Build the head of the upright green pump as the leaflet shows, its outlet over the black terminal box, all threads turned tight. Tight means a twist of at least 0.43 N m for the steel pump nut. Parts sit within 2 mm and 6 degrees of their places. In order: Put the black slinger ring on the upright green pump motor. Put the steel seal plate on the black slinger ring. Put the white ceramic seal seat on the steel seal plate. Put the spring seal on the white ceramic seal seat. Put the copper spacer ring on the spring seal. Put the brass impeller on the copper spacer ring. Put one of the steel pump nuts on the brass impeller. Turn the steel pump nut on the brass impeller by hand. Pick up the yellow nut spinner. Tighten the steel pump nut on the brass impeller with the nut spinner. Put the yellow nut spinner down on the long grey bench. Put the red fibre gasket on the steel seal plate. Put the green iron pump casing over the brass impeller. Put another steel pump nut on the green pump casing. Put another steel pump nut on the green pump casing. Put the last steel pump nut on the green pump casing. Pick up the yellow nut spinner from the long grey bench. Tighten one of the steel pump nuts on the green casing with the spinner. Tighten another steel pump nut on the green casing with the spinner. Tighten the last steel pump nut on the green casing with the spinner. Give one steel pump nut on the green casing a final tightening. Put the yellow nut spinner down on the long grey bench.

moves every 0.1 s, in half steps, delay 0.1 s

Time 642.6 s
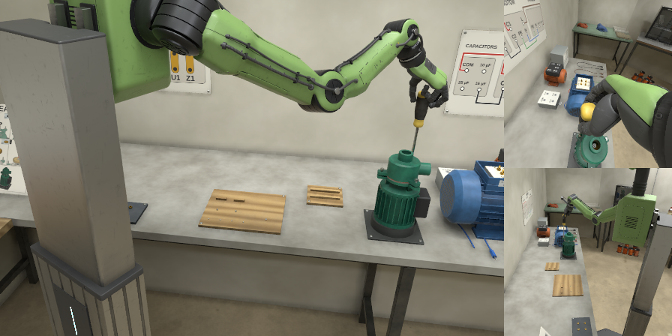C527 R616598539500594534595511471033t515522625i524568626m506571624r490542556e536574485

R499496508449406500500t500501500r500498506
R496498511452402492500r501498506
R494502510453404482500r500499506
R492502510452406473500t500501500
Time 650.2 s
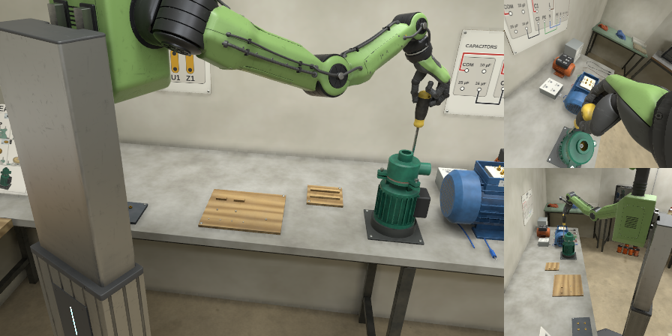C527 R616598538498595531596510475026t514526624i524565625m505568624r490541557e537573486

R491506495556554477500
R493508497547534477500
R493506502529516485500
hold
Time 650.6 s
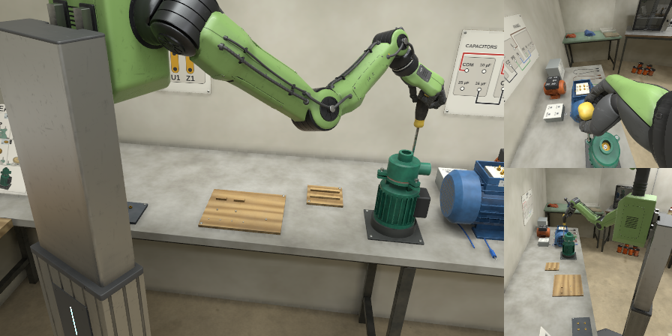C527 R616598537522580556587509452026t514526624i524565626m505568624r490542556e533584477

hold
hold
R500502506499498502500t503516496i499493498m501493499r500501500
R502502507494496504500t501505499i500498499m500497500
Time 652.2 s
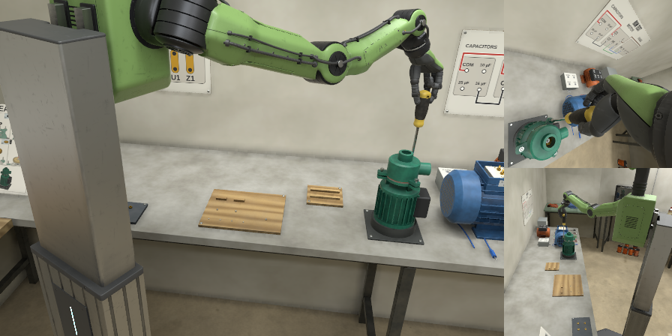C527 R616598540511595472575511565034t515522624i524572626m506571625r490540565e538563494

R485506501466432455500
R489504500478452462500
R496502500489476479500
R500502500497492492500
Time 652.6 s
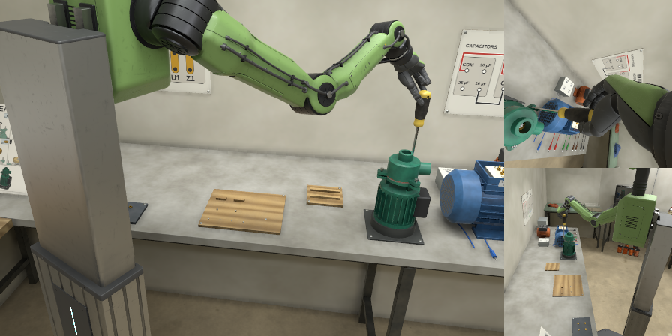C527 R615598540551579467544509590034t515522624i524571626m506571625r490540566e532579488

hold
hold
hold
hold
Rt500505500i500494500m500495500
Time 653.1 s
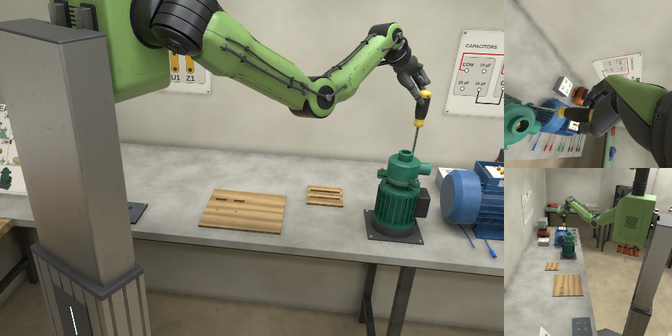C527 R615598540553578467543509590034t515522624i524571626m506571625r490540566e531581487

R500500500501502503500
R502498501502508507500i500494500m500495500
R502498501506514513500t500501500i500498500m500499500
R504498501511524521500t501509498i499496499m500497499r500500499
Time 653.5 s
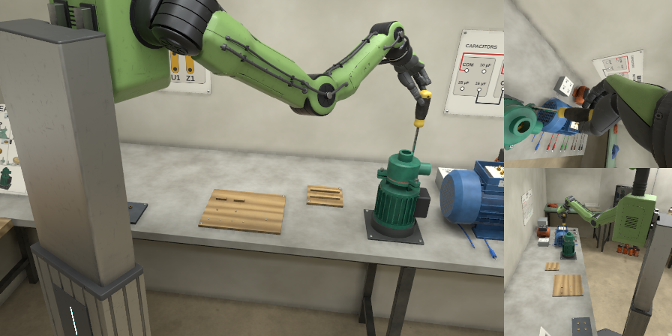C527 R615598540549580466545510589029t515523625i524566626m506568626r490540566e532580488

R506498500516538530500t501517495i499493497m500493497r500500497
R511496498526556538500t502522494i499490497m500490497
R512496496534570541500m500490496r500500497
R511498494540580535500r500500497
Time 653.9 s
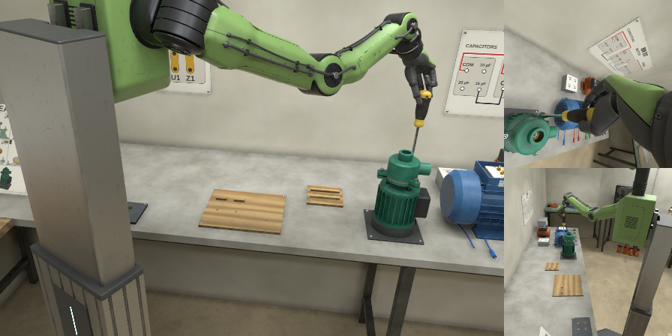C527 R616598540518593469569511572025t515526624i524564625m506568625r490540563e536569492

R507500492541584526500
R505500491542586520500m499491498r500500497
R503502493542586514500
R501502492545586506500t501521494i499493498r500501497
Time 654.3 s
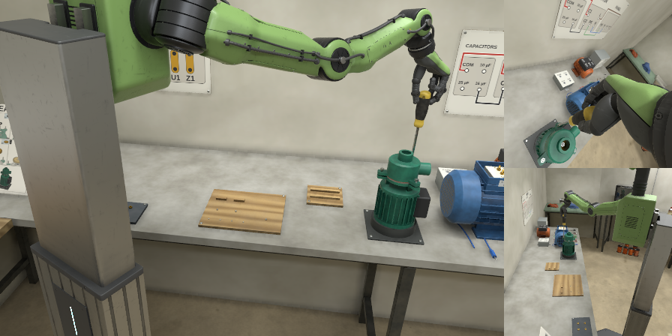C527 R616598539488599502598512516025t515525624i524563625m506567624r490540559e539562492

R497504492548584499500
R494506493554580488500
R490506492558572482500t502521494r500501499
R491508495555554478500
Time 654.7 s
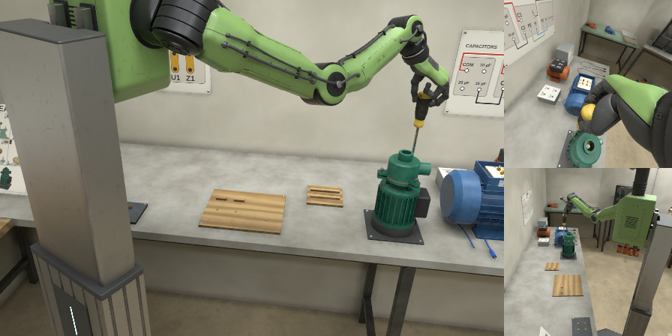C527 R616597538503593536595509469024t514526624i524562625m506568624r490541557e537573486

R493510497547534477500
R495508502529516485500t504521494i498494498m500489497r500501499
hold
hold
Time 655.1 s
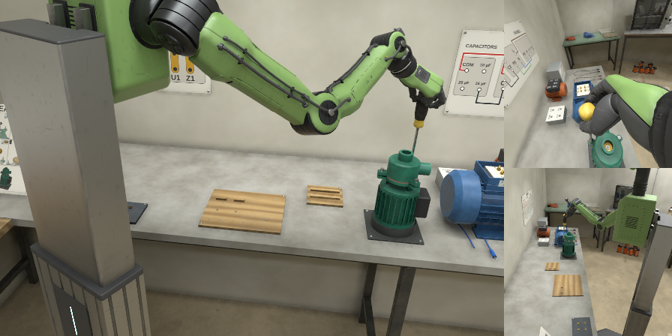C527 R616597537523579557587509452025t513526624i524562625m506568625r490542556e532586475

hold
R502502501500500500500
R500502500
hold
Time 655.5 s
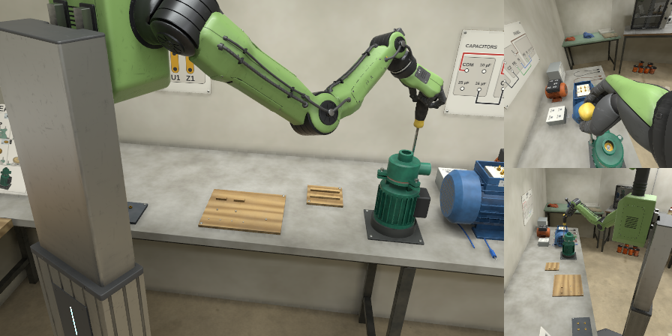C527 R616597537524579557587509451025t513526624i523562625m506568624r490543556e532586475

hold
R499500502500500500500
hold
Rt505521494
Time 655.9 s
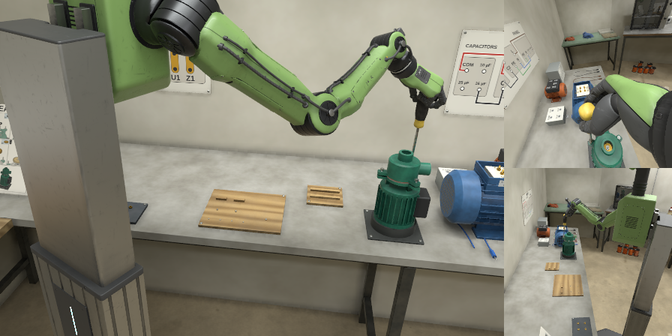C527 R616597536524579556587509451025t514526624i523563625m506568624r490543556e532586474

hold
Rt504520494m500490498
R499502508499498502500t502510498i499497499m500495499
R498504512499498504500t499500500i500501500m500499500
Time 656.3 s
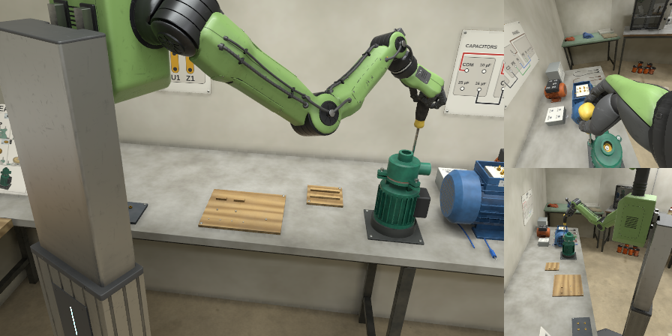C527 R616598536523579556587509451025t514526624i523563625m506568625r490543556e532586474

R499504513491494507500t500498500i500501500m500501500
R503502510480488514500t500497500i500503500m500503500
R506498511465474519500t500498500i500503500m500504500
R508496512454456521500i500503500
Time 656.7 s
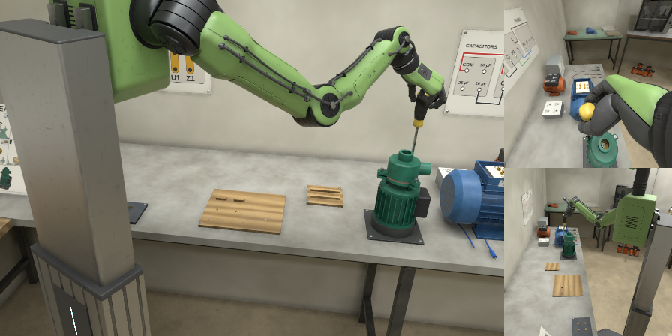C527 R616598538514586549589510456031t514522625i523565625m506571625r490543556e533583478

R508494512446434518500i500505500m500501500r500499503
R505494510444418513500m500498500r500499505
R501494509447408503500t501500500r500499505
R498498510451404494500t501501500r500499506
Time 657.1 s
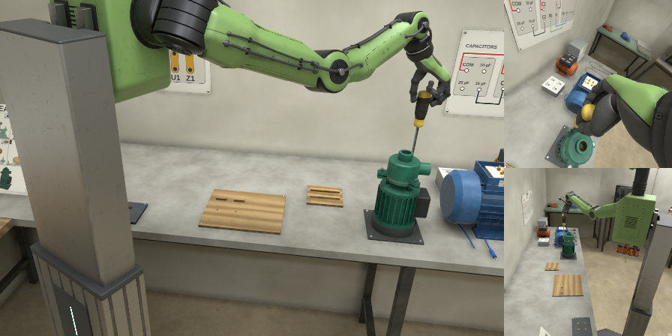C527 R616598539488599512599512500035t514521625i523570625m506572625r490542559e538566490

R496500509452404486500m501500501r500499505
R492502510453404478500r500499504
R488504508455408466500
R485506505457412456500
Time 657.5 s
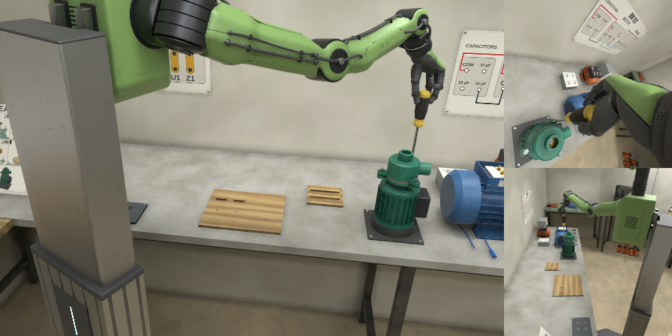C527 R616598540506597474579511560034t515522625i524571625m507571626r490540565e538561494

R487506501462424453500
R487504499471442457500
R494502500484466470500
R498502499
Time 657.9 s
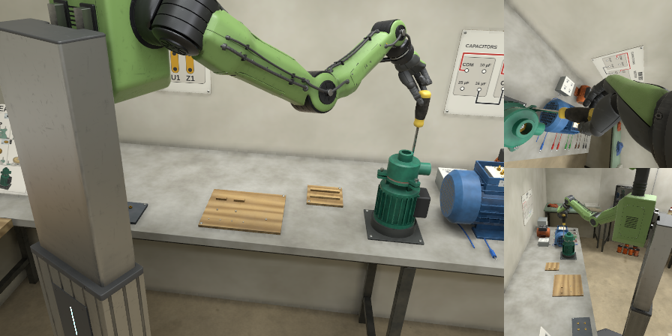C527 R615598540550580466545509589034t515522625i524571625m507571626r490540566e532578488

R500500500499498497500
hold
hold
R500498500501502503500t500506500i500495500m500494500
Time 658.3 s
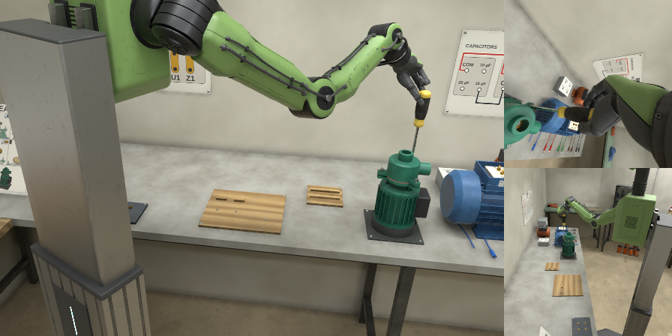C527 R615598540553578467542509590034t515522625i524571625m507571626r490540566e531581487

R502498501500504504500
R502500501503508508500t500503500i500498500m500494500
R502500501506512513500t500506498i500498499m499498498
R504498500511524521500t501515496i499495498m499495497r500501498
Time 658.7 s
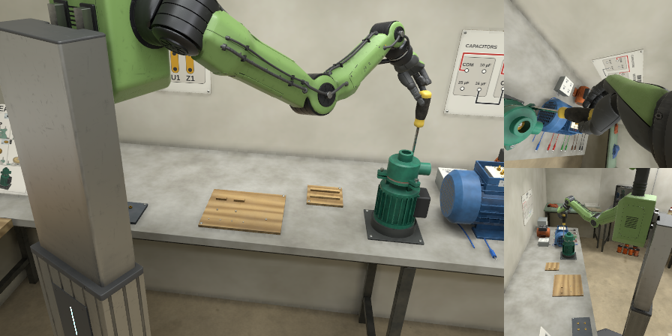C527 R615598540548581466546510588030t515523625i524568626m507567626r490540566e532579488

R508498501516538530500t502522494i499492498m499492497r500500497
R511496498527556536500t502521494i499491498m500491497
R511496498534570539500i499490498r500500497
R511498494540580535500m500490497r500500497
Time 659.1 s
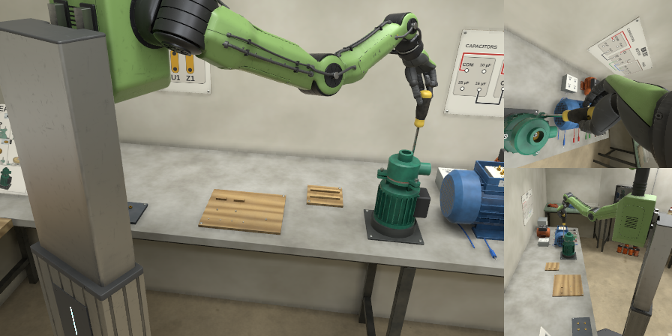C527 R616598540518593469569510571026t515527624i524567625m506567625r490540563e536569492

R507500492541582528500t502518495i499492498m500491497
R505500491542586520500t502515496i499495498m500493498r500500497
R503502493543586512500t502516496
R501502492544586504500t503518495i499494498m500492498r500501497
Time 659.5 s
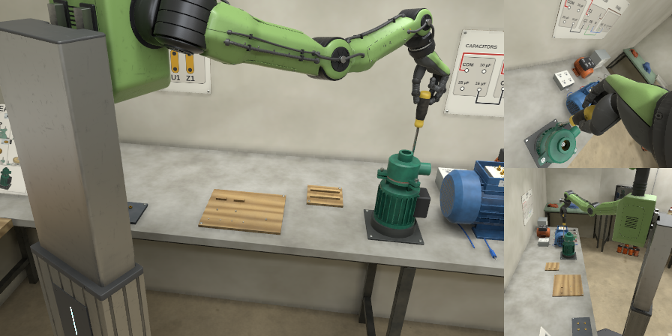C527 R616598539489599497597512523025t515527624i524566625m506567624r490540559e539560493

R497502490548586499500t503520494i499493498m500491498
R495504492553580490500
R491506490558572482500m500490497r500501499
R490508492556554477500
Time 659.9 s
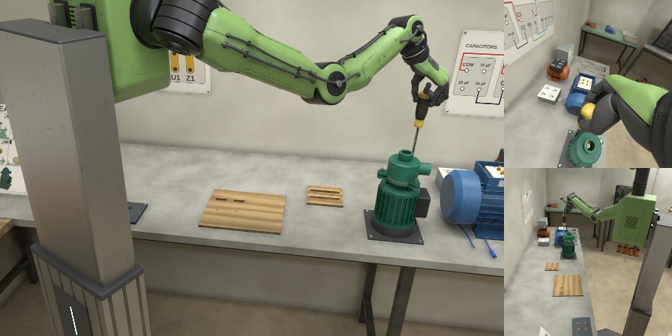C527 R616598538502593536595510469024t515528624i524566625m506567625r490541557e537572486

R491508496547534477500
R495506502529516485500r499501499
hold
hold
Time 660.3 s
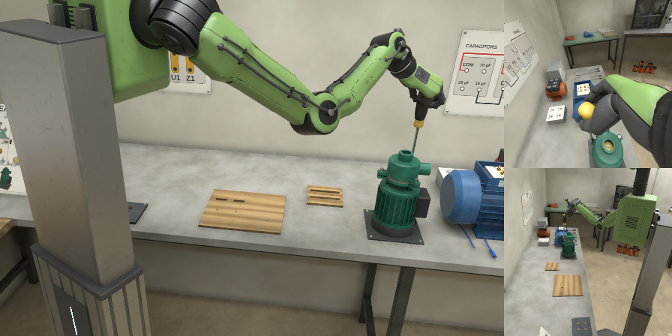C527 R616598537523578557587510452024t515528624i524566625m506567624r489543556e532586475

hold
R499502504497498501500t502514496i498494498m500492498
R499502504492496503500t501505499i499498500m500497500
R502500507484490509500t500499500i500501500m500501500
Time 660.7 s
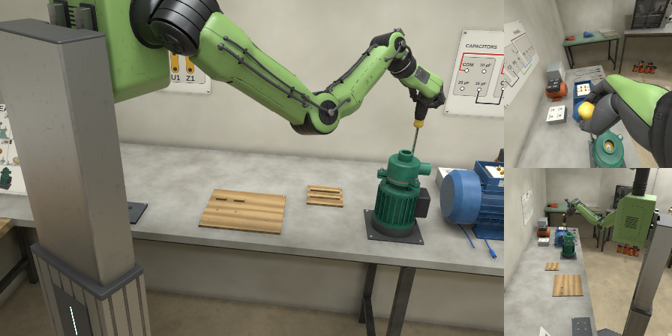C527 R616598537523579556587509452024t515528624i524566625m506567624r489543555e532586475

R505498510472480511500t500498500i501502500m500502500
R506498511458464514500t500497500i501504500m500504500
R506496511450446513500i500503500
R504492512448434508500t500498500r500499501
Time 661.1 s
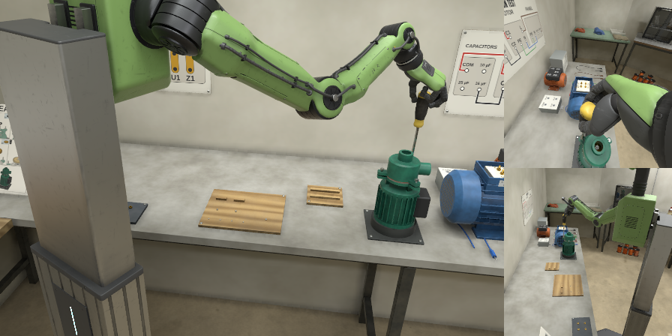C527 R616598538506592539594508468030t515524624i525569625m507571625r489543555e535579481

R503494510450426502500t500498500r500498504
R501496509451424494500i500501500r501499505
R497498507455422489500r500500506
R495500509456422481500i499501500r500499506
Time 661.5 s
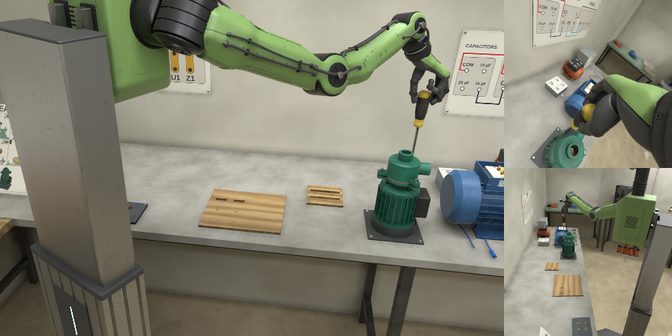C527 R616598539495600503598504518034t514522624i524570625m507572625r490541560e538568489

R495500509458424475500r500499505
R492502505463436473500
R492500503473450477500
R495502502484472485500r500500501
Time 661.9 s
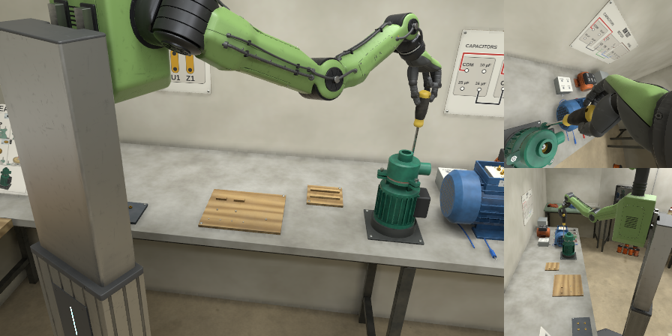C527 R616598539517596478578500562034t514522624i523571625m507572625r490540565e536571490

hold
hold
R499500502500500500500
hold
Rt501504500i500497500m500497500
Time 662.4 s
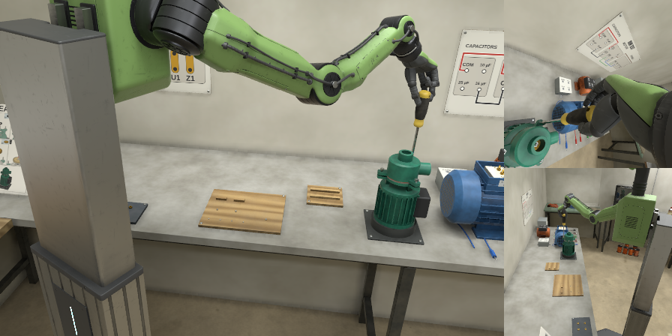C527 R616598540524594475573500568034t514522624i523571625m507572625r490540566e535574489

Rm500496500
Rt500504500i500497500
Rt500499500i500497500m500501500
Ri500497500
